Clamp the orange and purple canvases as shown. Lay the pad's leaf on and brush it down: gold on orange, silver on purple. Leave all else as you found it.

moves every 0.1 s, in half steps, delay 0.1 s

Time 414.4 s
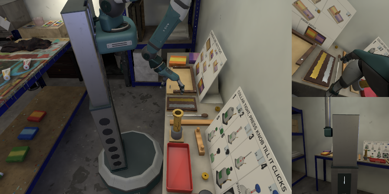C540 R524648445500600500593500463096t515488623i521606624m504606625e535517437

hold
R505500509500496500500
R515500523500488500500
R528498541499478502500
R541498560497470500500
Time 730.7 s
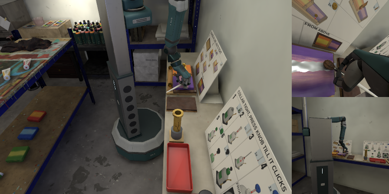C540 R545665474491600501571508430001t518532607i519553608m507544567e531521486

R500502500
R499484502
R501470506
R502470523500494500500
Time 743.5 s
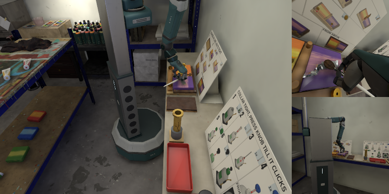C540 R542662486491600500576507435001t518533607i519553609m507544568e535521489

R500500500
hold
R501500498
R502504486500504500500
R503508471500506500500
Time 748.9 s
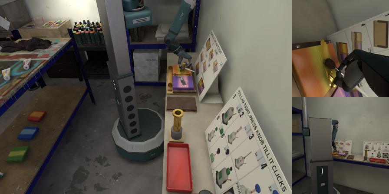C540 R558664521501593463598506518001t518533607i519553609m507544568e557529523

R498488499
R498476499
R500470500
R500470500
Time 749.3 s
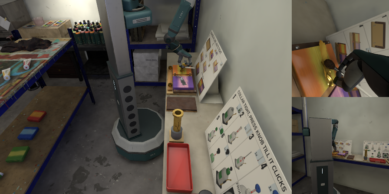C540 R557661521502593463598506518001t518533607i519553609m507544568e557526523

R500482500
hold
hold
R505504509499496502500
R509508520500492500500
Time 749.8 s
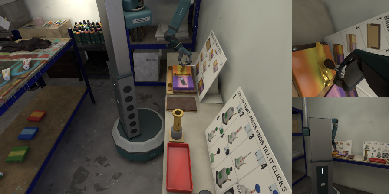C540 R558658521502593463598506518001t518533607i519553609m507544568e556522524

R512512526500490500500
R512512523500492500500
R508514515
R503516505500498500500
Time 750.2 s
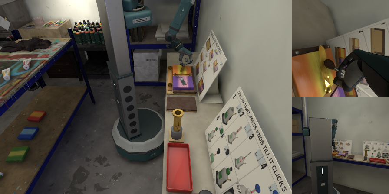C540 R560660525503593463597506524001t518533607i519553609m507544568e557524528

R502516501
R502516501
hold
hold
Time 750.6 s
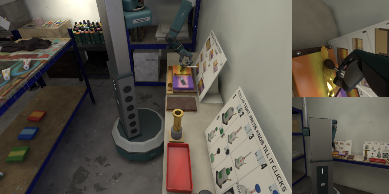C540 R560663526504593463597506525001t518533607i519553609m507544568e558527528

R499500502
R499498502
R500486503
R504474508500498500500
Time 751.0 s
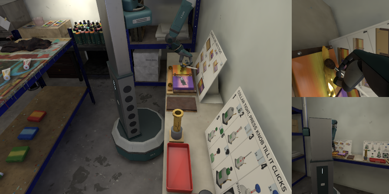C540 R560664526504593463597506525001t518533607i519553609m507544568e558528529

R511478522500492500500
R513492534500488500500
R513506529500490500500
R507514516500494500500
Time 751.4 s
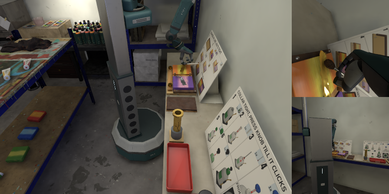C540 R562660530506593463595506530001t518533607i519553609m507544568e558524533

R503518505
R500518503
R499512502
hold
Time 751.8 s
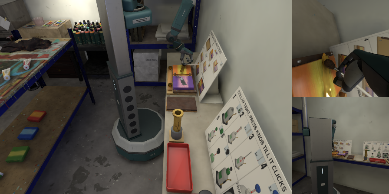C540 R563663532506593463594506532001t518533607i519553609m507544568e559527535

hold
R500498500
R500486497
R496474492500502500500
